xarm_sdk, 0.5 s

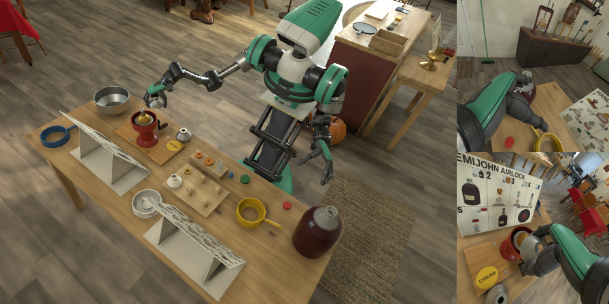R 574 -439 279, 1 -1 -100, 61 -79 1, 58, tips 15 8 124, 24 84 125, 6 80 125, -10 41 62, -22 39 56. L 498 354 340, 79 -14 -59, -17 -99 0, 96, tips 15 12 123, 21 -106 124, 4 -106 125, -13 -107 122, -28 -104 102. Base. Camera 1277 440 1182, -57 -35 -74, -60 79 9
right.set_servo_cartesian([574.2, -438.6, 279.4, 179.5, 0.0, 37.5])
right.set_gripper_position(515)
right.move_thumb(15.2, 8.5, 124.5)
right.move_index(23.8, 83.6, 125.3)
right.move_middle(6.0, 79.7, 125.2)
right.move_ring(-9.5, 40.9, 62.0)
right.move_little(-21.7, 39.4, 56.2)
left.set_servo_cartesian([498.4, 353.8, 340.4, 179.6, -53.6, -9.4])
left.set_gripper_position(850)
left.move_thumb(15.1, 12.0, 123.1)
left.move_index(21.1, -105.7, 124.2)
left.move_middle(4.0, -106.2, 125.3)
left.move_ring(-12.5, -106.9, 121.5)
left.move_little(-28.1, -104.4, 102.2)
base.move(0.0, 0.0, 0.0)

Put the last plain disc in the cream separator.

right.set_servo_cartesian([590.6, -519.8, 258.4, 180.0, -0.6, 33.4])
right.set_gripper_position(385)
right.move_thumb(15.7, 11.9, 124.5)
right.move_index(23.3, 81.8, 125.4)
right.move_middle(6.1, 80.2, 125.2)
right.move_ring(-9.6, 41.1, 62.7)
right.move_little(-21.4, 39.3, 56.7)
left.set_servo_cartesian([498.5, 353.2, 340.4, 179.6, -53.6, -9.4])
